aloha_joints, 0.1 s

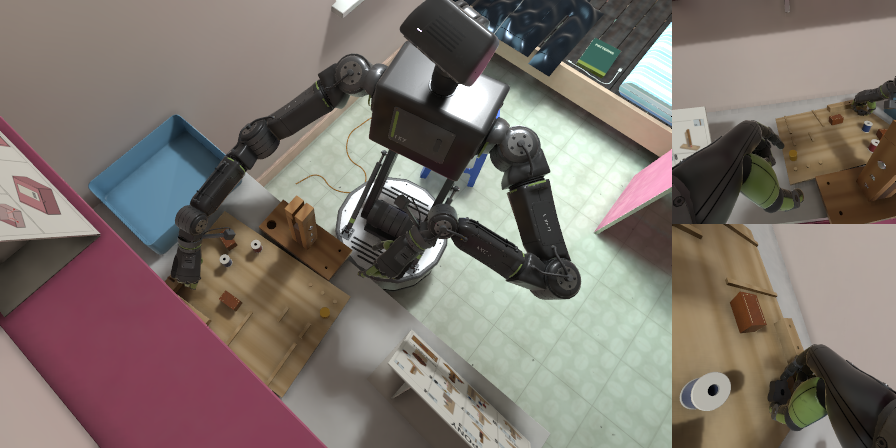R joints 54 36 -38 48 60 -51 -39, 668 -403 36, 13 -23 -96, 88 48 1, 19, tips 15 22 124, 16 69 125, 7 44 70, -10 40 62, -21 39 56. L joints 73 45 -70 136 44 -75 99, 420 36 233, 9 -51 -86, -100 -2 -9, 42, tips 15 -7 124, 15 -86 125, 6 -43 74, -10 -40 66, -22 -39 60. Torso joints 402. Base. Camera 724 107 1261, -31 -17 -93, -50 86 1
[1.266, 0.792, -1.227, 2.373, 0.762, -1.308, 1.725, 0.44, 0.015, -0.007, 0.124, 0.015, -0.086, 0.125, 0.006, -0.043, 0.074, -0.010, -0.040, 0.066, -0.022, -0.039, 0.060, 0.950, 0.636, -0.668, 0.841, 1.043, -0.891, -0.672, 0.20, 0.015, 0.022, 0.124, 0.016, 0.069, 0.125, 0.007, 0.044, 0.070, -0.010, 0.040, 0.062, -0.021, 0.039, 0.056, 0.402, 0.000, 0.000, 0.000]

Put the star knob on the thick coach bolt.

[1.266, 0.792, -1.227, 2.374, 0.762, -1.308, 1.725, 0.44, 0.015, -0.007, 0.125, 0.015, -0.086, 0.125, 0.006, -0.043, 0.074, -0.010, -0.040, 0.066, -0.021, -0.039, 0.060, 0.961, 0.658, -0.666, 0.893, 1.033, -0.932, -0.636, 0.04, 0.016, 0.034, 0.122, 0.017, 0.057, 0.122, 0.007, 0.044, 0.067, -0.010, 0.040, 0.059, -0.020, 0.039, 0.055, 0.402, 0.000, 0.000, 0.000]
